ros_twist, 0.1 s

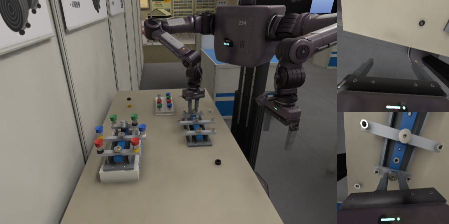R 292 -114 75, -1 -1 -100, 93 -36 0, 26. L 436 383 190, 0 0 -100, -52 -86 0, 110. Base. Camera 1149 624 609, -61 -66 -44, -73 68 -2

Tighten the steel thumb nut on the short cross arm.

right_twist: {linear: {x: 0.001, y: 0.000, z: 0.000}, angular: {x: -0.04, y: 0.04, z: -2.13}}
right_gripper: {position: 0.000}
left_twist: {linear: {x: 0.000, y: 0.000, z: 0.000}, angular: {x: 0.00, y: 0.00, z: 0.00}}
left_gripper: {position: 0.110}
cmd_vel: {linear: {x: 0.000, y: 0.000}, angular: {z: 0.00}}
